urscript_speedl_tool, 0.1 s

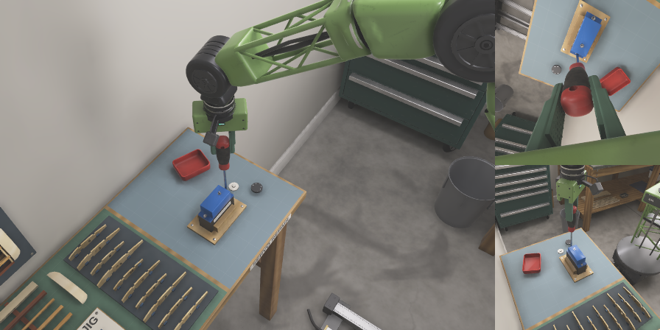R -62 800 667, 0 100 -1, -100 0 -8, 31. Base. Camera 1886, -1 79 62, 100 1 0

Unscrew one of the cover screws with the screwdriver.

speedl(in_tool([0.003, 0.003, 0.000, 0.01, 0.01, -1.58]), a=5)
rq_move(255)
set_base([0.000, 0.000, 0.00])
